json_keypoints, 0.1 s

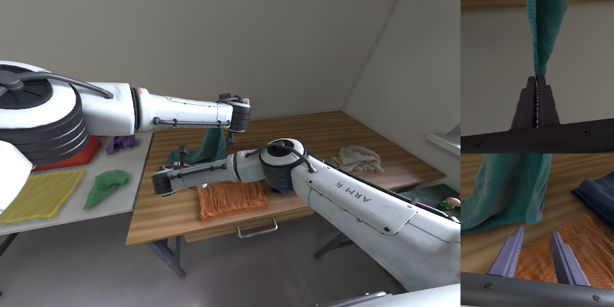R 601 -32 891, 64 -50 -57, -61 -79 0, 43. L 710 -95 1114, 95 1 -31, -3 100 -8, 3. Base. Head -12 42. Camera 152 -17 1367, 73 -15 -67, -21 -98 0
{"right": {"points": [523.7, 28.6, 959.5, 620.4, -7.0, 890.4, 581.7, -56.8, 890.6]}, "left": {"points": [595.3, -96.5, 1151.1, 709.2, -83.9, 1113.6, 710.0, -107.0, 1115.4]}, "base": [0.0, 0.0, 0.000], "head": [-0.208, 0.732]}

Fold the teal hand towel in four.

{"right": {"points": [523.5, 27.8, 959.2, 620.5, -7.5, 890.5, 582.0, -57.4, 890.6]}, "left": {"points": [595.3, -96.1, 1151.1, 709.2, -82.4, 1113.6, 710.0, -108.1, 1115.6]}, "base": [0.1, 0.0, 0.000], "head": [-0.206, 0.731]}
